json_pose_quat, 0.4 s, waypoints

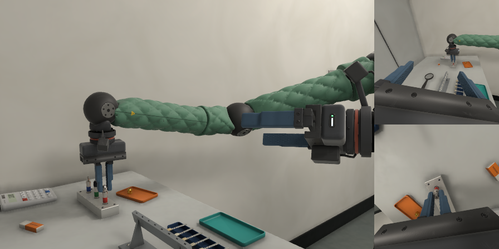R 1009 14 75, 0 0 -100, 90 43 0, 13. L 688 365 284, 86 -51 -7, -49 -78 -40, 110. Camera 832 870 376, -5 -99 -16, -100 5 0
{"right": {"position": [1.009, 0.014, 0.075], "rotation": [0.002, 0.533, 0.846, -0.001], "gripper": 0.013}, "left": {"position": [0.688, 0.365, 0.284], "rotation": [0.043, 0.652, -0.332, 0.680], "gripper": 0.110}}

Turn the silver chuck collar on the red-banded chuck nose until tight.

{"right": {"position": [1.008, 0.014, 0.076], "rotation": [-0.001, 0.831, 0.556, 0.000], "gripper": 0.000}}
